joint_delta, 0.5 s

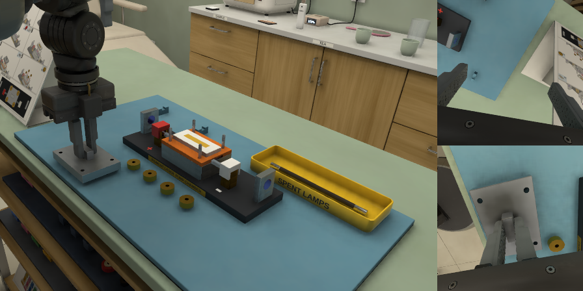R joints 102 7 -111 102 -68 8 -71, 481 -59 900, 0 0 -100, 97 -26 0, 14. L joints 121 -7 -128 54 -76 49 146, 627 70 1098, 0 0 -100, 0 100 0, 110. Torso joints 712. Camera 50 -554 1258, 78 40 -48, 49 -87 7

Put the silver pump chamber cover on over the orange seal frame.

R580565500492481582427494 L500500500500500500500500
